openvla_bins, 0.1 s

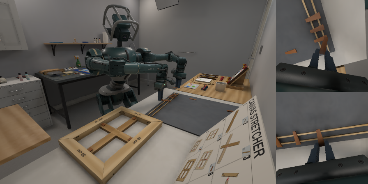R 155 43 896, 1 93 36, -52 31 -79, 18. L 334 -46 1082, -3 94 33, -37 -32 88, 18. Base. Camera 422, 0 -94 -35

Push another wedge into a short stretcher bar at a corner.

120 129 112 128 108 119 0 117 133 112 127 105 122 0 128 128 128
